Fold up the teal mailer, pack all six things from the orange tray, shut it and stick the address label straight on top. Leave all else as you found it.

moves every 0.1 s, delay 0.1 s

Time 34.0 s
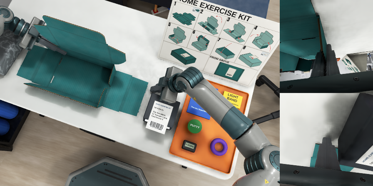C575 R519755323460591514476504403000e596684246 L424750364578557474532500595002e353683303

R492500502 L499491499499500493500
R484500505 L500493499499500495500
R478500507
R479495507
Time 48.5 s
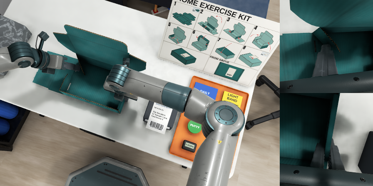C575 R489757314500600500595500468009e563672275 L442749345547587517587458474000e337672294

L492454495493504507500
L465456493488502503500
L447469497485499501500
L437482503483498500500
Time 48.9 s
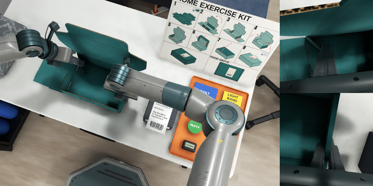C575 R489757314500600500595500468009e562672275 L444738346539592511589466471000e342667300

L432492508483496499500
L430498510483496499500
L430505512485495499500
L432513514488495500500e489499489
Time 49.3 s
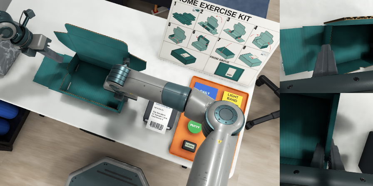C575 R489757314500600500595500468009e563672275 L422734348539592495590460482000e333663293

L435522516492494501500e493501493
L438529518495494501500
L447538516497494501500
L461549512498495501500
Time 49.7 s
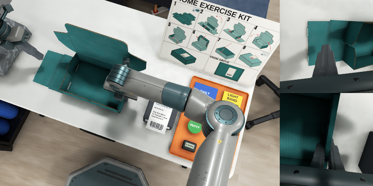C575 R489757314500600500595500468009e563672275 L398741353541590486591458493000e330664289

L476547506
L488532502
hold
hold
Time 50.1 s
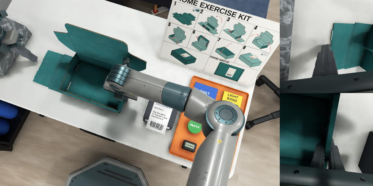C575 R489757314500600500595500468009e563672275 L390755356541590486591458497000e331668289

hold
hold
R500500499501500503500 L502500501
R501499499502500505500 L503500503
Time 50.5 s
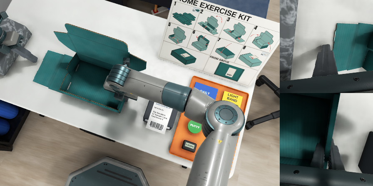C575 R489757314500600500595500468009e563672275 L390755356540590487591459497000e331668289

R501499499503500508500 L506500502
R501499499503500508500 L510500499
R501499499502500506500 L517499494
L523498491
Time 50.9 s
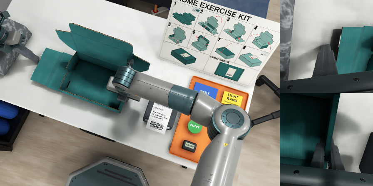C575 R489757314493600503594508468009e567673272 L392756357540591487591459497000e332669290

R500499499501500502500 L522494491
L518488492
R500499499500500499500 L513478494501503500500e500492502
R499499499499500497500 L513469494502506499500e499488502
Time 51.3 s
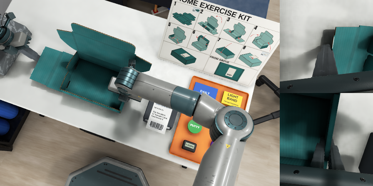C575 R490757314491600503594509468009e569674271 L397754355540591487591459497000e332669291

R497500500499500496500 L517464493503508499500e499488502
R497500500499500496500 L520462492504510498500e500488503
R498500500499500496500 L525462490505511498500
R499500500498500496500 L529463489505511498500
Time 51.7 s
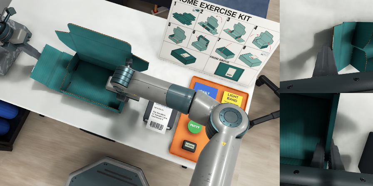C575 R489757314497600501595504468009e566673273 L402743353540591487590459487000e331665291

L532467488505511498500
R500500499499500498500 L535472487504511498500
L539476485503508499500
L545479483
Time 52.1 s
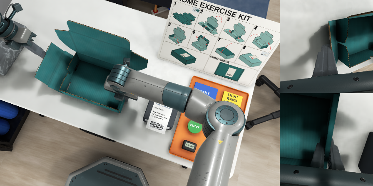C575 R489757314500600500595500468009e563672274 L413733349540591487587458474000e332662292

R500500499 L547484482
L546492482
L539506485e517505514
L529518489500500499540
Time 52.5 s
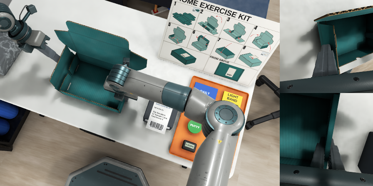C575 R489757314500600500595500468009e563672275 L427729344539591487586459471000e336662296

L519525493500500500540
L512526495500500501540
L509524495501500503540
L508523496502500505535
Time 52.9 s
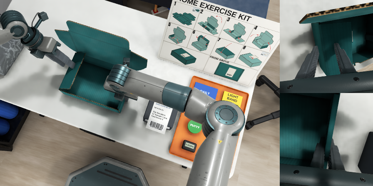C575 R489757314500600500595500468009e563672275 L433736343539591487587459471055e340665299

L508522496503500508500
L507522496504500512490
L506521496505500515500
L504519498506500516481
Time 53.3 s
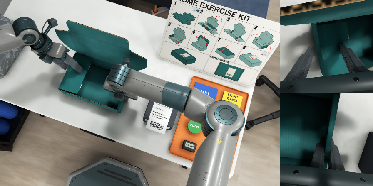C575 R489757314500600500595500468009e563672275 L436744341530595490590468470066e344667302

L500516500506501516500
L497515501506500516489
L497517500506500517500
L499519499506500516500
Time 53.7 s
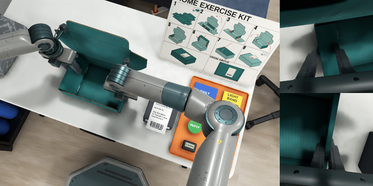C575 R489757314500600500595500468009e562672275 L436750342511599497594489468039e353668307

L498517500504500513500
L497514501
L495509501502500505500
L494505501502500505494
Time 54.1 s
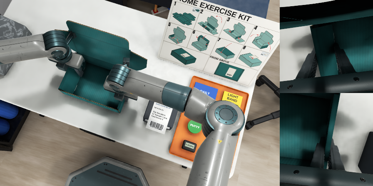C575 R489757314500600500595500468009e562672275 L435755342500600500595500468039e358670310

L495501501502500506500
L496499501502500506489
L496498501
L494499500501500503490
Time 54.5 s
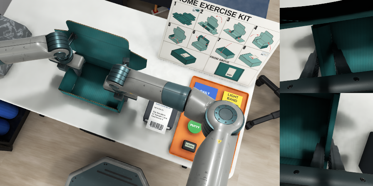C575 R489757314500600500595500468009e562672275 L434755342496600501595504468029e360670311

L494499500501500502490
L495500500501500502490
L498499500500500500490
L499499500500500499490e499497500
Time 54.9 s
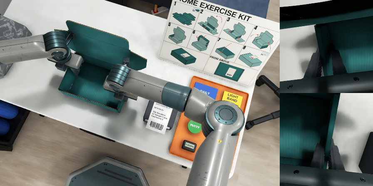C575 R489757314500600500595500468009e562672275 L433755342498600501595502468017e358670310

L500499499500500500491
L501498499501500501493
L502498499501500501495
hold
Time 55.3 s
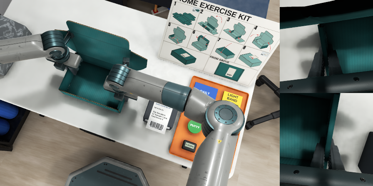C575 R489757314500600500595500468009e562672275 L433755343499600500595501468009e357669309

hold
L502502499500500500505
L502505498500500499500
L502508498
L502509498
